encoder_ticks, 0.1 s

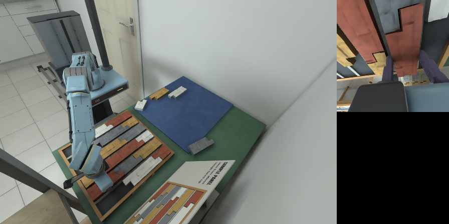R joints 23 65 -5 43 -20 85 -141, 701 -292 45, 0 0 -100, 100 -1 0, 49. Torso joints 498. Camera 1012 -289 700, -43 52 -74, 72 69 7
2306,2793,1986,2539,1826,3016,447,49,498

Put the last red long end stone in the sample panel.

2307,2796,1988,2546,1830,3002,453,39,498
